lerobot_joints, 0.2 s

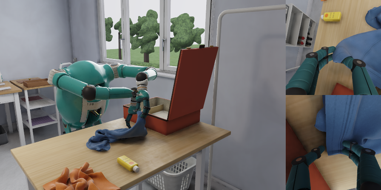R joints 102 13 -78 75 -100 87 7, 450 111 25, 1 -6 -100, -25 -97 5, 45, tips 0 -31 146, 12 31 147, -12 30 147. L joints 103 44 -68 80 -102 62 -114, 659 5 179, 42 -36 -83, -91 -16 -39, 0, tips 0 11 145, 12 -2 145, -12 -2 146. Torso joints 425. Base. Camera 1625 -822 624, -73 63 -25, 65 76 -1
{"right_j1.pos": 102.4, "right_j2.pos": 13.4, "right_j3.pos": -77.6, "right_j4.pos": 74.9, "right_j5.pos": -100.0, "right_j6.pos": 87.4, "right_j7.pos": 7.4, "right_grip.pos": 35, "right_thumb_x.pos": 0.0, "right_thumb_y.pos": -31.2, "right_thumb_z.pos": 145.5, "right_index_x.pos": 11.5, "right_index_y.pos": 30.7, "right_index_z.pos": 146.6, "right_middle_x.pos": -11.5, "right_middle_y.pos": 30.3, "right_middle_z.pos": 146.6, "left_j1.pos": 103.4, "left_j2.pos": 44.0, "left_j3.pos": -67.8, "left_j4.pos": 80.4, "left_j5.pos": -101.9, "left_j6.pos": 62.4, "left_j7.pos": -114.1, "left_grip.pos": 0, "left_thumb_x.pos": 0.0, "left_thumb_y.pos": 10.5, "left_thumb_z.pos": 144.7, "left_index_x.pos": 11.5, "left_index_y.pos": -2.0, "left_index_z.pos": 145.3, "left_middle_x.pos": -11.5, "left_middle_y.pos": -2.2, "left_middle_z.pos": 145.8, "t1.pos": 425.1, "forward.pos": 0.0, "left.pos": 0.0, "turn_left.pos": 0.0}

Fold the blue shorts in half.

{"right_j1.pos": 102.2, "right_j2.pos": 13.3, "right_j3.pos": -77.7, "right_j4.pos": 74.3, "right_j5.pos": -99.9, "right_j6.pos": 87.3, "right_j7.pos": 7.0, "right_grip.pos": 36, "right_thumb_x.pos": 0.0, "right_thumb_y.pos": -31.6, "right_thumb_z.pos": 145.6, "right_index_x.pos": 11.5, "right_index_y.pos": 31.2, "right_index_z.pos": 146.3, "right_middle_x.pos": -11.5, "right_middle_y.pos": 30.2, "right_middle_z.pos": 147.1, "left_j1.pos": 103.4, "left_j2.pos": 44.0, "left_j3.pos": -67.8, "left_j4.pos": 80.5, "left_j5.pos": -101.9, "left_j6.pos": 62.4, "left_j7.pos": -114.1, "left_grip.pos": 0, "left_thumb_x.pos": 0.0, "left_thumb_y.pos": -15.4, "left_thumb_z.pos": 129.4, "left_index_x.pos": 11.5, "left_index_y.pos": 17.7, "left_index_z.pos": 134.2, "left_middle_x.pos": -11.5, "left_middle_y.pos": 18.2, "left_middle_z.pos": 134.1, "t1.pos": 425.1, "forward.pos": 0.1, "left.pos": 0.1, "turn_left.pos": 0.0}
